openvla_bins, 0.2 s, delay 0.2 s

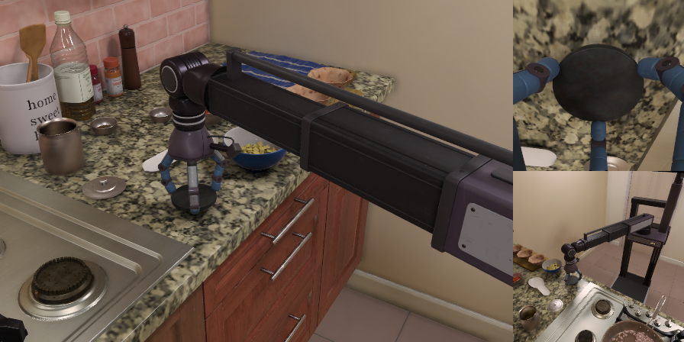R -123 44 1066, 0 86 51, -80 30 -51, 82, tips 0 -49 146, 42 24 146, -44 25 146. Camera 619, 0 -86 -51

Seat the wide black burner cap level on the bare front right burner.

128 127 127 128 128 128 121 128 128 128 128 128 128 128 128 128
